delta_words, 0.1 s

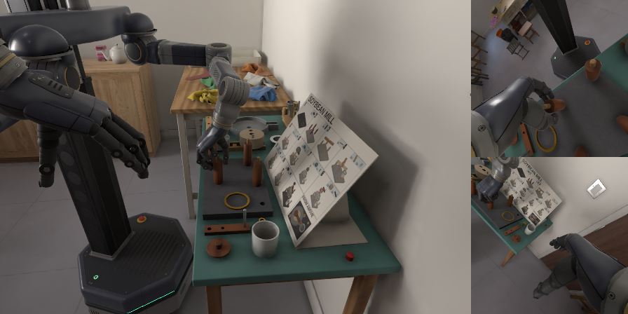R -191 207 317, 0 100 0, 94 0 34, 96, tips 15 -12 123, 21 106 124, 4 106 125, -13 107 122, -28 104 102. L -58 458 740, 28 96 1, 96 -28 3, 32, tips 14 -23 124, 24 -70 125, 5 -71 125, -10 -43 56, -22 -42 51. Base. Camera 1301, 0 51 86, 100 1 0

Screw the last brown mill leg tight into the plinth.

R up 1 tipaway 0 L away 1 ccw 27 open 1t500501500i500500500m501501500r500501504l500502504 B500500500
